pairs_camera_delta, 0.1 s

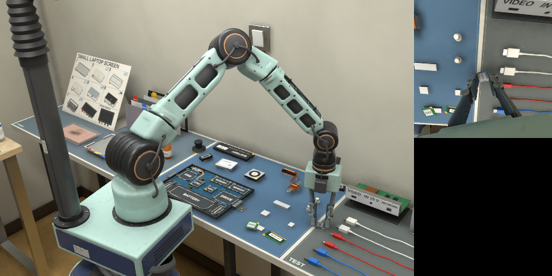R 339 244 1355, 7 89 46, 93 11 -36, 26. Base. Camera 1655, -6 -89 -45

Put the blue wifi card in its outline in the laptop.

position x=-13 y=-23 z=-4 rotation rx=+0.2 ry=+3.1 rz=+1.6 grip=-6 | base forward=+0 left=+0 turn_left=+0.0
